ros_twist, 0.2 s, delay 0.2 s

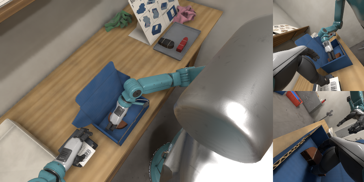R 425 66 874, 26 13 -96, -4 99 13, 60, tips 15 9 125, 21 84 126, 4 85 126. L 416 224 1007, 12 -32 -94, -31 88 -35, 73, tips 15 -3 124, 21 -91 125, 4 -91 125. Base. Camera 145 181 1628, 34 -36 -87, -81 -58 -8

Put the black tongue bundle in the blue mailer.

right_twist: {linear: {x: -0.014, y: 0.000, z: 0.109}, angular: {x: 0.00, y: 0.00, z: 0.00}}
right_gripper: {position: 0.067}
right_thumb: {thumb_x: 0.000, thumb_y: -0.025, thumb_z: 0.000}
right_index: {index_x: 0.000, index_y: 0.030, index_z: 0.000}
right_middle: {middle_x: 0.000, middle_y: 0.031, middle_z: 0.000}
left_twist: {linear: {x: 0.000, y: 0.000, z: 0.000}, angular: {x: 0.00, y: 0.00, z: 0.00}}
left_gripper: {position: 0.073}
left_thumb: {thumb_x: 0.000, thumb_y: 0.000, thumb_z: 0.000}
left_index: {index_x: 0.000, index_y: 0.000, index_z: 0.000}
left_middle: {middle_x: 0.000, middle_y: 0.000, middle_z: 0.000}
cmd_vel: {linear: {x: 0.000, y: 0.000}, angular: {z: 0.00}}
